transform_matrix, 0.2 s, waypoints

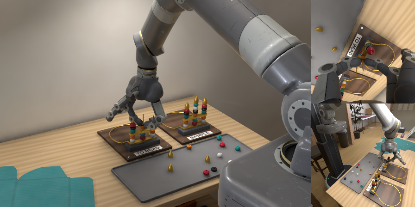R 719 -124 86, 5 2 -100, 95 31 5, 7, tips 0 -18 158, 30 111 168, 0 13 161, -30 117 164. Camera -307 724 782, 68 -60 -42, -65 -76 3
matrix: -0.312 0.949 0.049 0.719 0.950 0.311 0.020 -0.124 0.004 0.052 -0.999 0.086; gripper: 0.007; thumb: 0.000 -0.018 0.158; index: 0.030 0.111 0.168; middle: 0.000 0.013 0.161; ring: -0.030 0.117 0.164

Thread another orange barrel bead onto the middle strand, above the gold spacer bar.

matrix: -0.312 0.949 0.049 0.719 0.950 0.311 0.020 -0.124 0.004 0.052 -0.999 0.107; gripper: 0.013; thumb: 0.000 -0.021 0.158; index: 0.030 0.110 0.168; middle: 0.000 0.016 0.161
